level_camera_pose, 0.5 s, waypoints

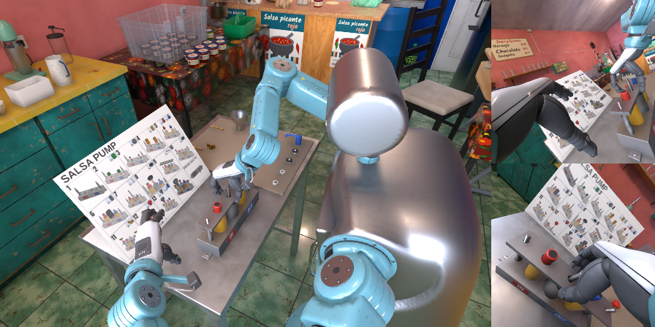R -70 610 597, 1 100 -1, -89 1 46, 42, tips 15 17 124, 21 74 125, 4 74 126. L -197 554 416, 9 77 64, 40 56 -73, 96, tips 15 12 123, 21 -106 124, 4 -106 125. Base. Camera 730, -2 63 77, 100 3 0
R482653399501600499411501546042t500500500i500500500m500500500 L451639354509577564540556427096t500500500i500500500m500500500 B500500500

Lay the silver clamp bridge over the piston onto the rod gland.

R483653400501600499411501546027t502534490i500480495m501488496
